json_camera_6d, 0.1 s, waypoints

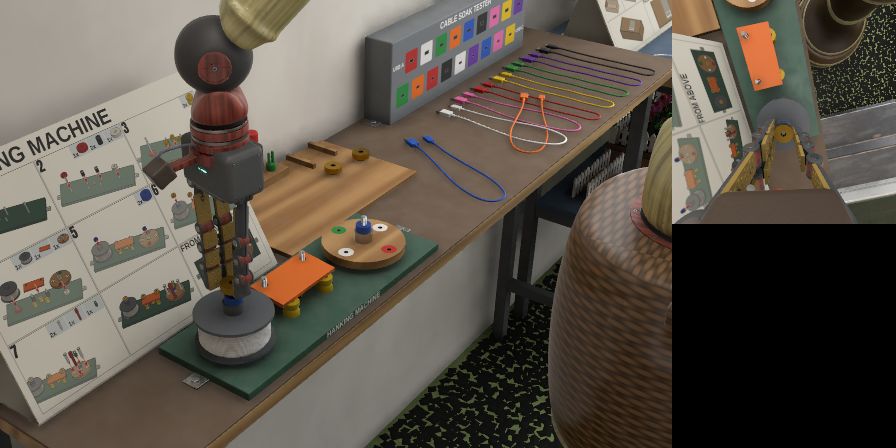R -125 61 1173, 1 86 51, 67 37 -64, 27. Base. Camera 761, 0 -86 -51
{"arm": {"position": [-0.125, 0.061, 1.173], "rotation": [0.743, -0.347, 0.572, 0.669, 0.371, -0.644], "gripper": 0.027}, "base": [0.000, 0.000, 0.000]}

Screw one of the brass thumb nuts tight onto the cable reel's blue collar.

{"arm": {"position": [-0.125, 0.060, 1.173], "rotation": [0.947, -0.168, 0.274, 0.321, 0.485, -0.813], "gripper": 0.035}, "base": [0.000, 0.000, 0.001]}
